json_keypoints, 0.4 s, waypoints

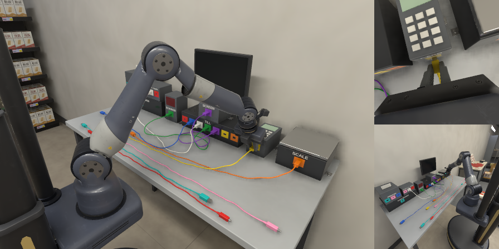R 599 -271 54, 47 0 -88, 0 -100 0, 17. Base. Camera -187 -618 551, 67 60 -44, 67 -74 0
{"arm": {"points": [542.5, -270.6, 160.1, 598.7, -252.3, 54.1, 598.6, -289.1, 54.1]}, "base": [0.0, 0.0, 0.000]}

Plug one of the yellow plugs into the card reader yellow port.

{"arm": {"points": [561.6, -270.5, 161.6, 618.0, -260.6, 55.7, 618.0, -280.6, 55.7]}, "base": [-0.4, 0.0, -0.001]}
